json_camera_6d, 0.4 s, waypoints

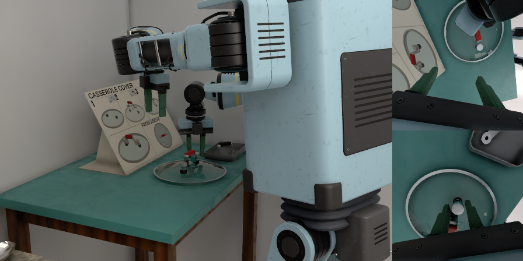R -1 77 1643, 1 97 25, 99 -5 15, 31. L -129 -64 1541, 1 97 25, 54 21 -82, 80. Base. Camera 528, 0 -97 -24
{"right": {"position": [-0.001, 0.077, 1.643], "rotation": [-0.154, -0.248, 0.956, 0.988, -0.045, 0.147], "gripper": 0.031}, "left": {"position": [-0.129, -0.064, 1.541], "rotation": [0.842, -0.144, 0.520, 0.539, 0.208, -0.816], "gripper": 0.080}, "base": [0.000, 0.000, 0.000]}

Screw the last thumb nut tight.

{"right": {"position": [-0.001, 0.077, 1.643], "rotation": [0.222, -0.245, 0.944, 0.975, 0.055, -0.215], "gripper": 0.018}, "left": {"position": [-0.129, -0.064, 1.541], "rotation": [0.842, -0.143, 0.520, 0.539, 0.208, -0.816], "gripper": 0.080}, "base": [0.000, 0.000, 0.000]}
